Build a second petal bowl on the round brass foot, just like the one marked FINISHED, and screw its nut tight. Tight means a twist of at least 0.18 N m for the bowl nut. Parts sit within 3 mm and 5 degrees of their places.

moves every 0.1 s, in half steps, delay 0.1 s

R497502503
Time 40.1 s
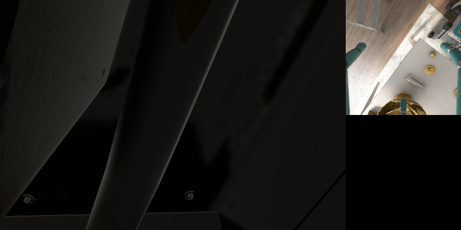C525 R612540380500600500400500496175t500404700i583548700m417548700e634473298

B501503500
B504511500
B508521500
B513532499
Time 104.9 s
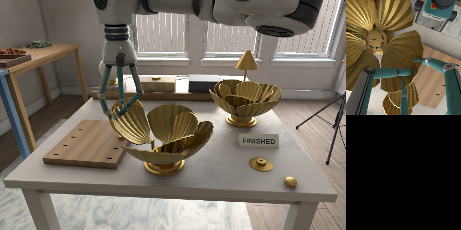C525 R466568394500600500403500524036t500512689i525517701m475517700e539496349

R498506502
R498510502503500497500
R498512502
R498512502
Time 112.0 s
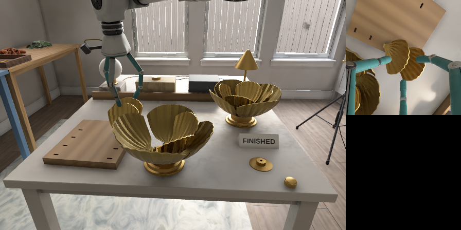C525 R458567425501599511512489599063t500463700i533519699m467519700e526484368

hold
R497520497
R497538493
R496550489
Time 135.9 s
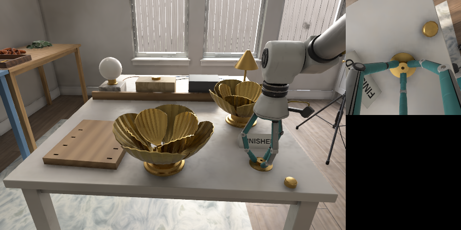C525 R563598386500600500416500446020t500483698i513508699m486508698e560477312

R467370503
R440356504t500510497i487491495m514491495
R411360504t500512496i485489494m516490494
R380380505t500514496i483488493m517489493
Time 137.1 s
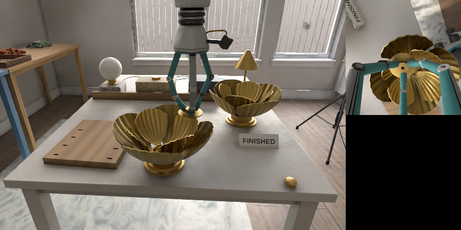C525 R504562387501600500416500446019t500483698i513507699m487508698e557478325

R432596502
R467584501t500513496m516488493
R485562501
R495534503
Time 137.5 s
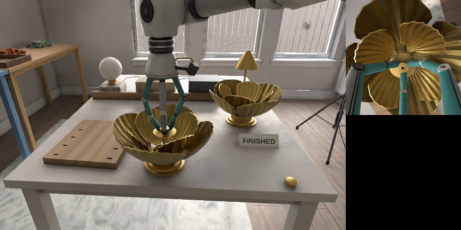C525 R493577387500600499416500446019t500483698i513507699m487508698e553485331

hold
hold
R498502502
hold
hold
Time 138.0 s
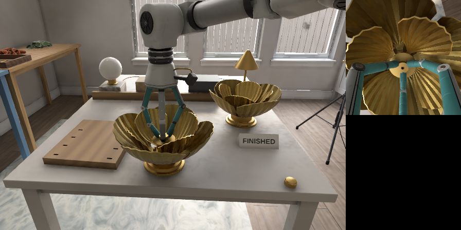C525 R493580387500600500416500446019t500483698i513507699m487508698e553486331

R498506502
R496508501m515487493
R496510501
R495510503
R498512502
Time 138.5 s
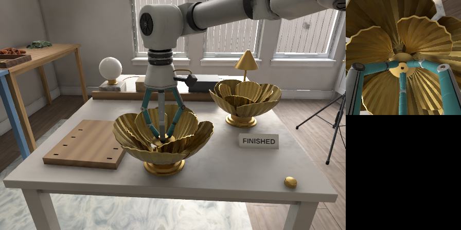C525 R492581387500600500416500446019t500482698i513507699m486507698e553486331

R498512502
R498512502
R498514502
R497516503
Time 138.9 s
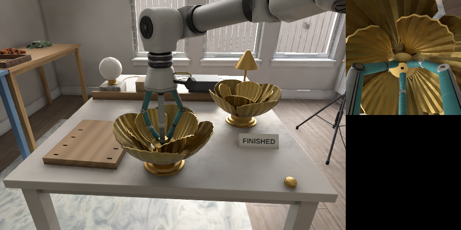C525 R492582387500600500416500446019t500482698i513507699m486507698e552487331

R499516504
R499514504
R500514502
R498514502
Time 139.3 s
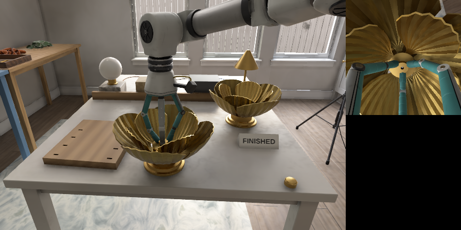C525 R492585387500600500416500446019t500482698i513507699m486507698e552488332

R498516502
R497516503
R498516502
Ri484488493m516489493
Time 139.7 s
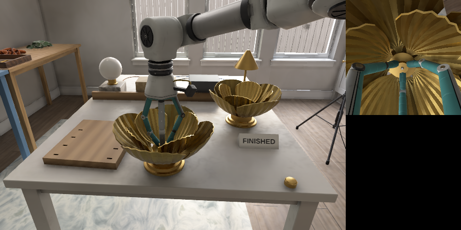C525 R492587387500600500416500446019t500482698i513507699m486507698e552489332

R498506502
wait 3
Rt500510497i488491495m512491495
Rt500504499i496497498m504497498
Rt500499500i501500500m499500500
Rt500499500i501501500m499501500
Rt500498500i501501500m499501500
Rt500498500i502501500m498501500
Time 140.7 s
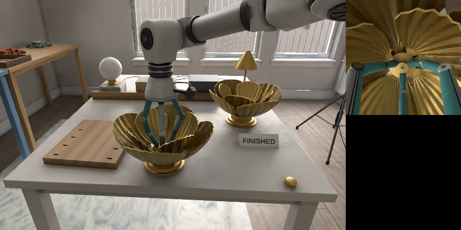C525 R492588387500600500416500446024t500479699i515508699m484508699e552489332

Rt500494500i506503500m494503500
Rt500489501i511507501m490507501
Rt500492501i510506501m491506501
Ri508505501
Rt500499500i505503500m498502500
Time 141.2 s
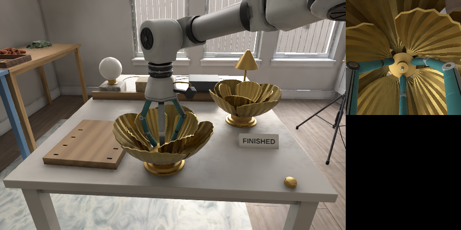C525 R492588387500600500416500446046t500469700i525514699m474514699e552489332

Ri504503500m499501500
R500500502i500501500
R500482502i499499500
R500456502
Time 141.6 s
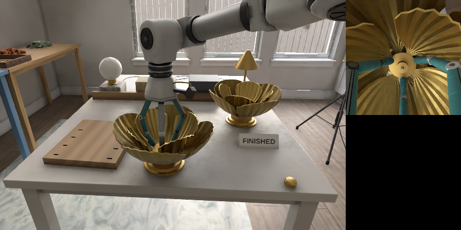C525 R492587387500600500416500446051t500469699i528517699m473515699e552488332

R506422501500494500500
R517398497500486500500
R545392489500470500500
R574402481498454500500
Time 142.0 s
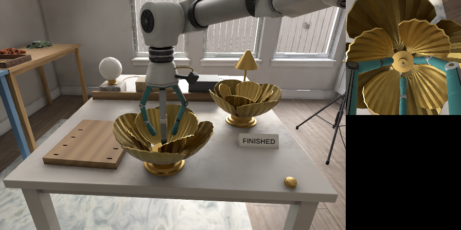C525 R495574386500600500418500442050t500469699i528516699m473515699e555482327

R604426473498436500500
R624450467498424500500
R636474466500416500500
R641490463500414500500
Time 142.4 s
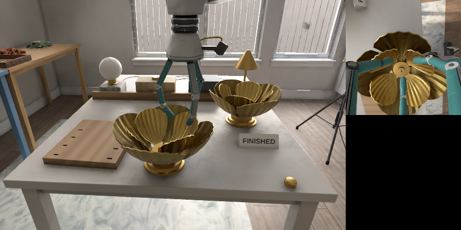C525 R513561381500600500445500416050t500469699i528516699m473515699e561471311

R641506463500412500500
R641518465500412500500
R639530464500412500500e501448408
R636538466500414498500e499460428
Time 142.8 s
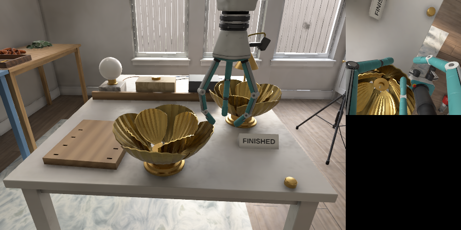C525 R537562375499600500494500400050t500469699i528516699m473515699e562462296

R634550465500416498500e498472442
R630560466500418498500
R622576467500424498500
R609586470500432500500
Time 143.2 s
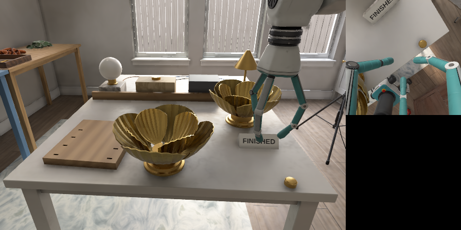C525 R561570368500600500542500409050t500469699i528516699m473515699e562460291

R580590478500448498500
R550588488500466498500
R521570496500482498500
R506550499
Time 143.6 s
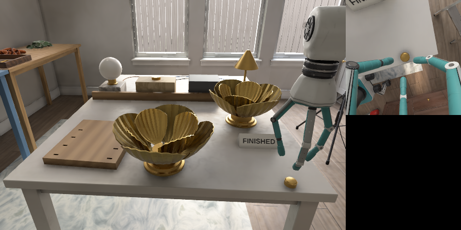C525 R574585364500600500566500425050t500469699i528516699m473515699e562463295

R500528502
hold
hold
hold
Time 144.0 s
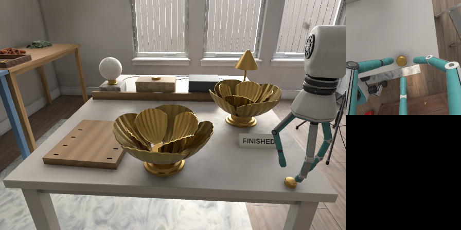C525 R575590364500600500568500426050t500469699i528516699m473515699e562464296

hold
hold
R493502503
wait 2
R495500503
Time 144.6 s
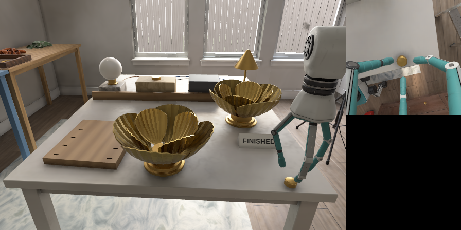C525 R575590364500600500568500426050t500469699i528516699m473515699e562464296

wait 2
R493518505t500505500i496498500m504498500
R491536506
R491550506t500501500i499500500m501500500
R495548505t500504499i494497499m506496499
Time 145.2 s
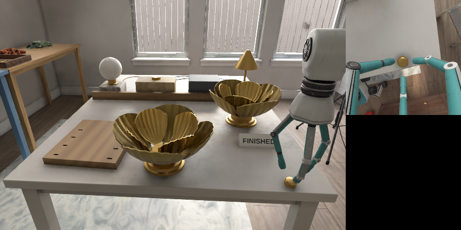C525 R574593365500600500568500426042t500473699i524514699m476514699e562466299

R496538501t500501500i498499500m501499500
R496528501t500503499i496498499m504498499
R496516501t500499501i501501501m498501501
hold
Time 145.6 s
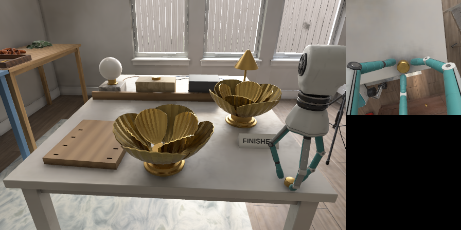C525 R574600365500600500568500426036t500475699i521512699m479512699e562468301

hold
hold
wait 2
Rt500506500i495497500m505497500
hold
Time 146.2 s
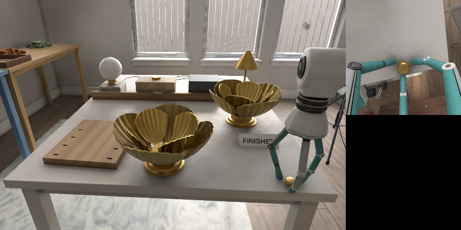C525 R574600365500600500568500426037t500476700i521513700m479512700e562468301

Rt500506500i495497500m505497500
R496502501t500503499i497498499m504498499
Rt500508498i491494497m510495497
Rt500509497i489493496m511494496
hold
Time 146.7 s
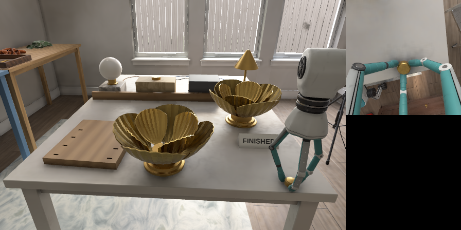C525 R574600365500600500568500426024t500482699i517510699m484509699e562468301

Rt500507498i490494497m509495497
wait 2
R495478503
R493452505500498500500
R482412508500486500500
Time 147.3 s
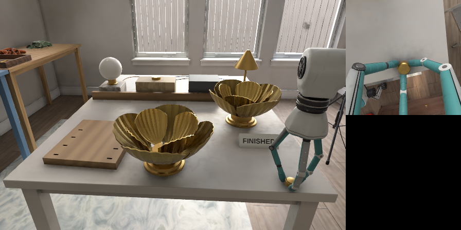C525 R574599365500600500568500426024t500482699i517510699m484509699e562467300

R465386511500468500500
R439378518500444500500e499456438
R417386523500422502500t500508498i488493496m511494496e498470453
R400406528498404502500
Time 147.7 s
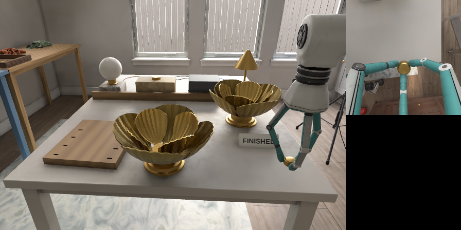C525 R568580367501600501582500443024t500482699i516510699m484509699e562461292

R393420532498396502500
R389438533498390500500
R386450535498388500500i489494496m510495497
R384462535498386500500
